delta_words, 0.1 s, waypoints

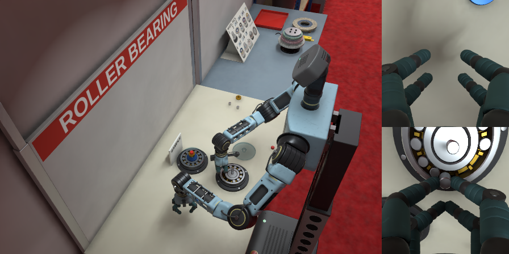R 80 1425 1045, 1 100 0, 11 0 -99, 10, tips 19 -13 130, 19 13 131, -19 5 128, -19 -6 128. L -103 1416 823, 0 100 0, 100 0 10, 37, tips 18 27 131, 19 -27 131, -19 -26 131, -19 26 131. Base. Camera 1499, -4 72 69, 100 5 0

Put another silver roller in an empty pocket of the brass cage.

R left 4 down 9 near 9 tipaway 0 close 10t500513494i500476488m500488493r500514493 L away 1 tipaway 0 open 1i500500500m500500500r500500500 B500500500
